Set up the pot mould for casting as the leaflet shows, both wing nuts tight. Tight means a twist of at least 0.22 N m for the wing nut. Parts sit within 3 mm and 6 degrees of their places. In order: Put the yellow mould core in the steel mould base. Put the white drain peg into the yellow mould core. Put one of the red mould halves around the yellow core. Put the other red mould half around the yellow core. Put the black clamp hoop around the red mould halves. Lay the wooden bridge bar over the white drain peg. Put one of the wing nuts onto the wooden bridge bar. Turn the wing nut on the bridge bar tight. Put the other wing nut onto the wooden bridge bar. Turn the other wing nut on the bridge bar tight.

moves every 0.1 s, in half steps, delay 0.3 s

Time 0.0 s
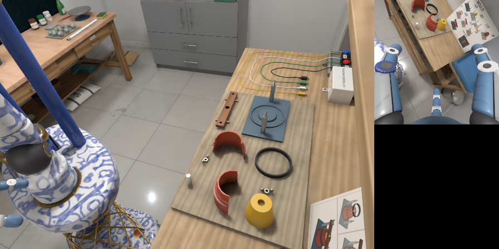C543 R409594298575563519527498404142t500418647i571541647m429541647e365539366

hold
B500501500
B499505500
B498511500
B497517500
B496522500
B495527500
B494531499
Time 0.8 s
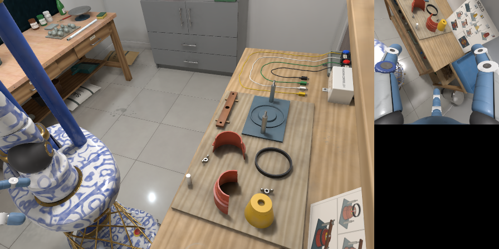C543 R410594300575563520527498404142t500418647i571541647m429541647e367539368

B494535499
B493539500
B492542500
B492545500
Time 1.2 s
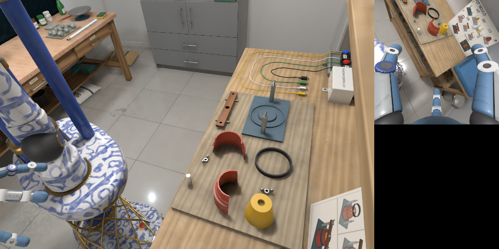C543 R415594308575563520527498404142t500418647i571541647m429541647e373539377

B492548499
B491550499
B491551500
B490551500
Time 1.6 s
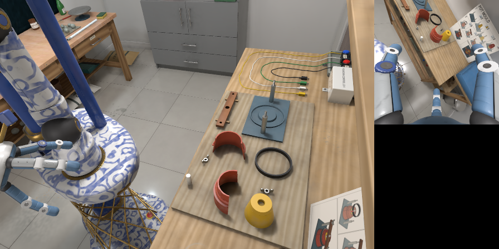C543 R424594322575563519526498404142t500418647i571541647m429541647e382539392

B491550500
B491549499
B492548499
B492546499
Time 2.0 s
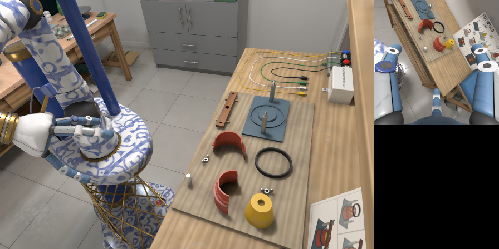C543 R438594343575563519526498404142t500418647i571541647m429541647e394539411

B492544500
B492541500
B493537500
B494533500
